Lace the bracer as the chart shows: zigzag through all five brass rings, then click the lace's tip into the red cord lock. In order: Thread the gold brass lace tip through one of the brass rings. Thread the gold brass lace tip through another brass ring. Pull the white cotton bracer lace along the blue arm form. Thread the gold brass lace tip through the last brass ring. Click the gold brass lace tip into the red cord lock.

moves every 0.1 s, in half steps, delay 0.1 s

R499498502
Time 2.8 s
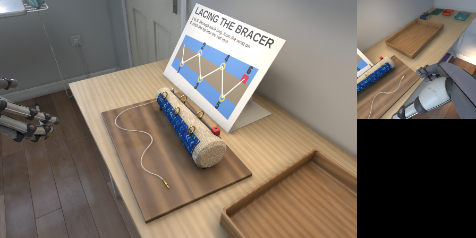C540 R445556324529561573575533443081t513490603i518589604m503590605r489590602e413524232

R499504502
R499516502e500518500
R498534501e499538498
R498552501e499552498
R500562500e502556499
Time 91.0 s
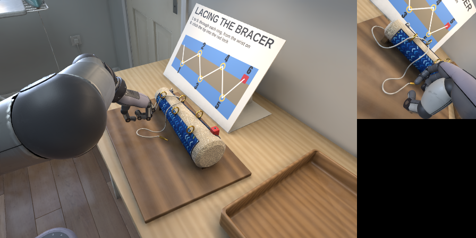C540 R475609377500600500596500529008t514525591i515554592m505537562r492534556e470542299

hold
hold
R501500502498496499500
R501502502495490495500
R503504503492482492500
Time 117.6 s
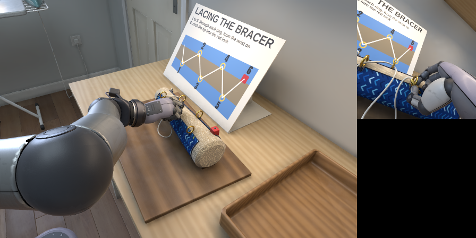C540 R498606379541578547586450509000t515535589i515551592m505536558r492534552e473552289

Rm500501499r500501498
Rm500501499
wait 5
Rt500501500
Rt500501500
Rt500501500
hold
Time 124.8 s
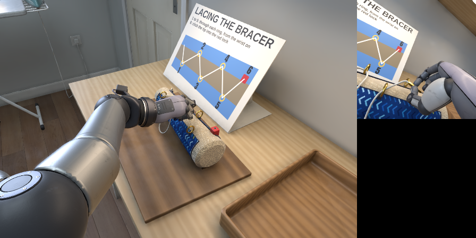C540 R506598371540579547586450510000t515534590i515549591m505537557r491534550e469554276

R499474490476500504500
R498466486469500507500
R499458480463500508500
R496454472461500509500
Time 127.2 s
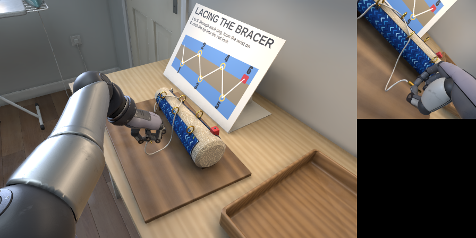C540 R484609356501600500596500529000t515535590i515548591m505537555r491535548e468553274

R518564520
R522542483
R523524456i500498499
R521516447502500499500t500502499i500499500r500500501
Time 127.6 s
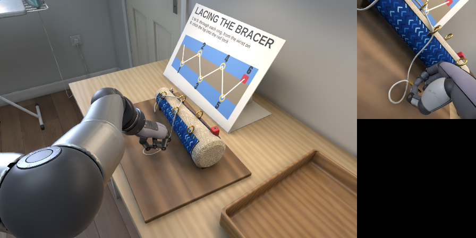C540 R487622361500600499596500529000t515535590i515548591m505537555r491535548e471554282

R514516461m500500501
R506520478m500500502r500500502
R502514493
R499508498
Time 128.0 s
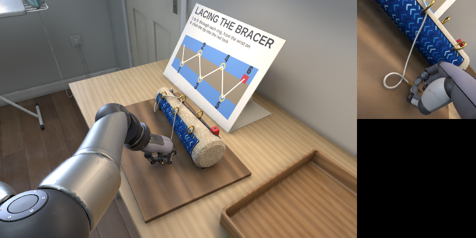C540 R491625353500600500596500530000t515535590i515549592m505537556r491535549e469558274

hold
hold
Rt500501499
Rt500501500i500499500
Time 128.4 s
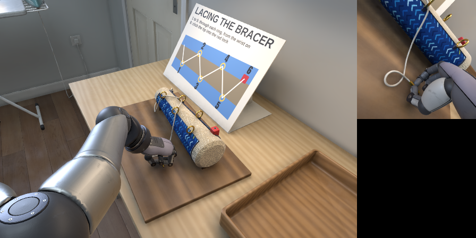C540 R491626353500600500596500529000t515535590i515549592m505537556r491535550e469559273

Rt500499500i500501500
Rt500498500i500502500
Rt500496500i499504500
Rt500496500i499504500
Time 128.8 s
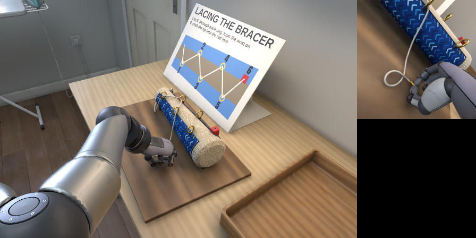C540 R491626353500600500596500529000t515534590i515549591m505537557r491535550e469559273

Ri499504501
hold
Ri499503501
hold
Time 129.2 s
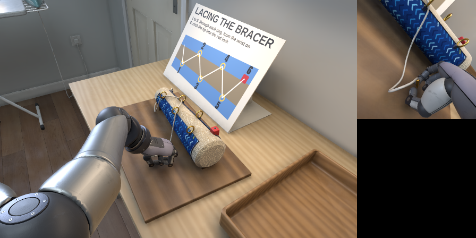C540 R491626353500600500596500529002t515530590i515552591m505537557r491535550e469559273

hold
hold
R499500502i500502501
R498500507
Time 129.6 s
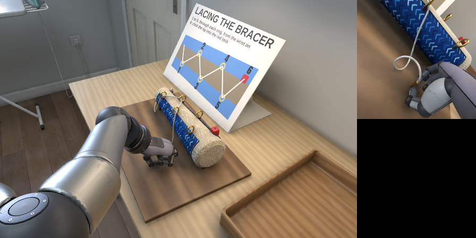C540 R491626353500600500596500529003t515530590i515554591m505537557r491535550e469559273

R496500509
R495500512
R495500512i499500501
hold
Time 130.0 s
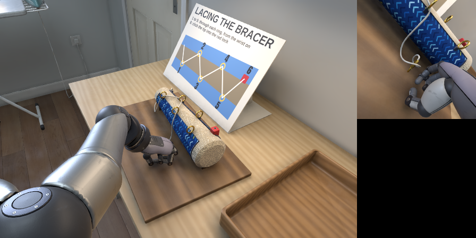C540 R490626354500600500596500529003t515530590i515555591m505537557r491535550e470558275

hold
Ri500500501
hold
Ri500500501
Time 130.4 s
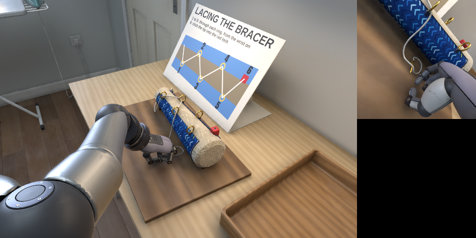C540 R490626355500600500596500529003t515530590i515554592m505537557r491535550e470558276

hold
hold
Ri500500501
hold
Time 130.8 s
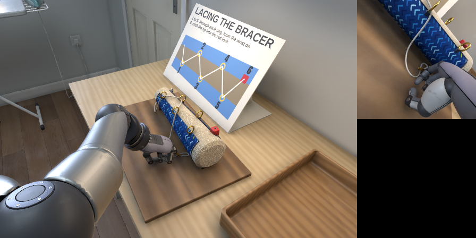C540 R490626355500600500596500529003t515530590i515554592m505537557r491535550e470558276

Ri500499501
hold
hold
hold
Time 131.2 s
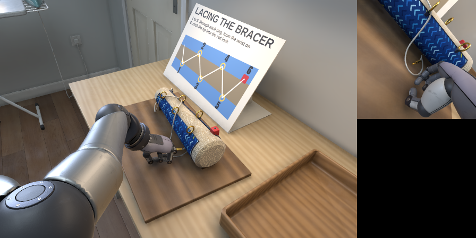C540 R490626355500600500596500529003t515530590i515553592m505537557r491535550e470558276

Ri500501500
hold
hold
hold
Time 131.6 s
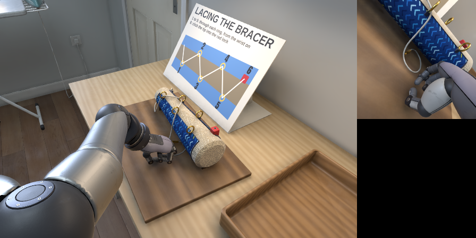C540 R490626355500600500596500529003t515530590i515553592m505537557r491535550e470558276

hold
hold
R494482500t500496500i500502500m500500502r500499502
R487460499m500500504r500499503
R478434502t500496501i500501500m500500504r500499504
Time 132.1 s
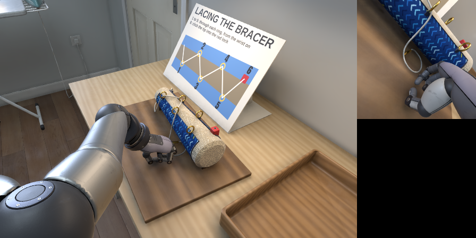C540 R490626355500600500596500529004t515529590i515554592m505537557r491535551e470557276

R471422506i500499500m500500503
R472428510m500500502
R476444511r500500501
R484466509
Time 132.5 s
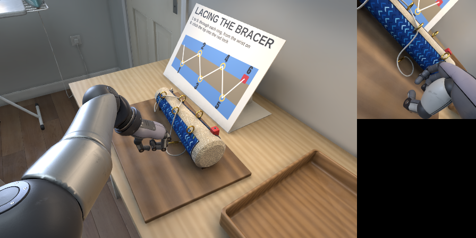C540 R486613356500600500596500529008t515525591i515554592m505537561r491534554e468554274

hold
hold
hold
hold
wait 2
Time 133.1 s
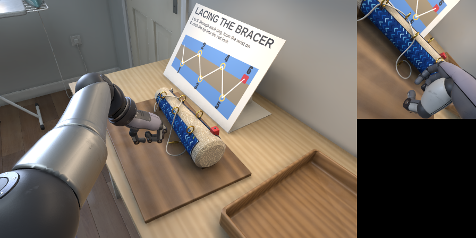C540 R484609356500600500596500529008t515525591i515554592m505537562r491534555e468552275

R500498500
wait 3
R502506501498494499500t499502500i500497500
R505512503495488497500t500503498i501496498
R510522506493478496500t500502500i500498500
R512530507490470494500t501504498i501495498
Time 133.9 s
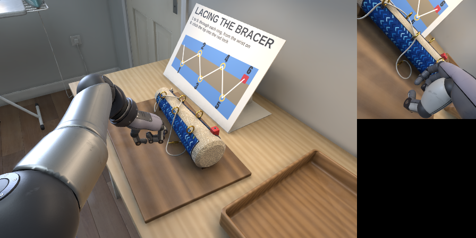C540 R485610356501600499595500532005t514527590i515552591m505537562r491534555e468552275

R517538508488464493500t500500501i500500501
R519540507485462492500t500503499i500496499
R519540507485462492500t499498501i499502501
R519536507488466493500
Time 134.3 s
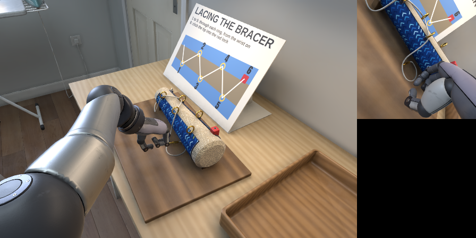C540 R488617357506600492586499551002t515529590i515550591m505537562r491534555e469554275

R519532509492476494500t500498501
R522526513495486497500
R521522515498492499500
R520518513
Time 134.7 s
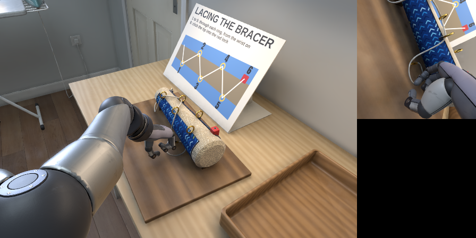C540 R492623359511599487576500565004t514528591i515551592m505537562r491534555e470554277

R513516511
R508512508
hold
R501502502
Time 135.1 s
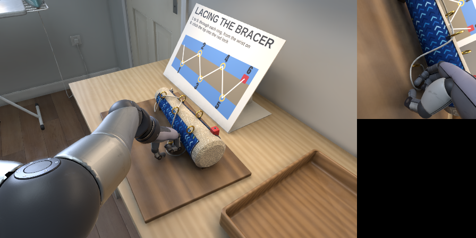C540 R495626361511599487575500566004t515527591i515551591m505537562r491534555e471554280

hold
hold
Rt500506500i500496501
hold
Ri500496501
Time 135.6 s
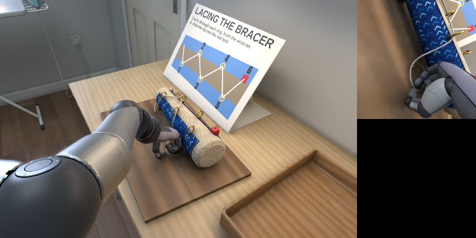C540 R495626361511599487575500566000t515530591i515549591m505537562r491534555e471554281

Rt500504500i501495500
hold
Rt500503500i501496500
Rt500504500i500496500
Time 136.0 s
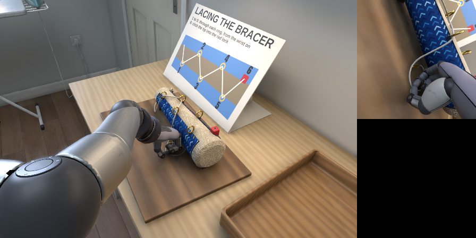C540 R495626361512599487575500566000t515534591i516544592m505537562r491534555e471554281

Ri500496499
Rt500501499i500499500
Rt501504498i501496498
Rt501505497i501495497m500500497r500500497
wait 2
R492500494m500500497r500500498
R486496487r500500498
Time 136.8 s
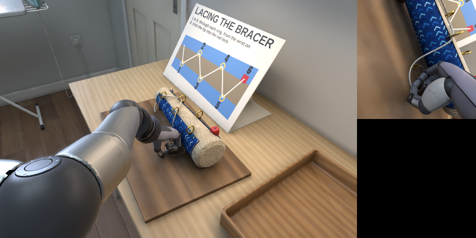C540 R495626361512599487575500566000t514534591i516544592m505537559r491534552e471554281

R481490484500504500500m500500497r500500498
R481482483502508501500r500501498
R483472484505514503500m500500498e492510471
R486464481505520505500t501504498i501497498m500500499
